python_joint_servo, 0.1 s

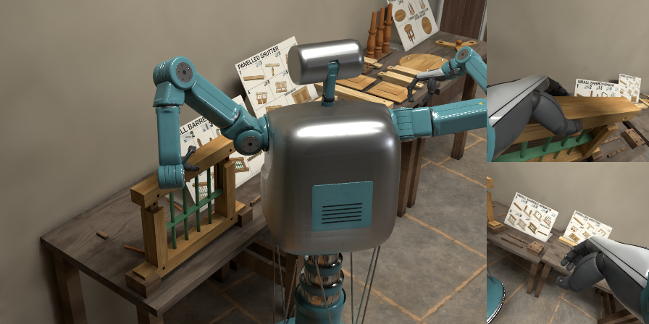R joints 63 105 -43 105 141 -73 -32, 359 -402 353, -14 33 -93, 77 63 10, 23, tips 15 28 125, 24 66 125, 6 66 125. L joints 10 140 -139 127 50 102 69, 70 423 338, 60 -63 -50, -72 -69 0, 49, tips 14 -15 124, 20 -79 125, 3 -80 125. Torso joints 272. Base. Camera -1639 504 1387, 84 -12 -52, -14 -99 0
right.servo_j([1.096, 1.839, -0.759, 1.838, 2.469, -1.267, -0.558])
right.gripper.move(0.023)
right.move_thumb(0.015, 0.028, 0.125)
right.move_index(0.024, 0.066, 0.125)
right.move_middle(0.006, 0.066, 0.125)
left.servo_j([0.181, 2.449, -2.424, 2.210, 0.871, 1.780, 1.205])
left.gripper.move(0.049)
left.move_thumb(0.014, -0.015, 0.124)
left.move_index(0.020, -0.079, 0.125)
left.move_middle(0.003, -0.080, 0.125)
torso.move(0.272)
base.move(0.000, 0.000, 0.000)

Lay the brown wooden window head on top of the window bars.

right.servo_j([1.096, 1.839, -0.761, 1.837, 2.469, -1.267, -0.560])
right.move_thumb(0.015, 0.027, 0.125)
left.servo_j([0.185, 2.447, -2.427, 2.211, 0.872, 1.777, 1.196])
left.gripper.move(0.034)
left.move_thumb(0.019, -0.046, 0.116)
left.move_index(0.020, -0.059, 0.121)
left.move_middle(0.004, -0.068, 0.122)
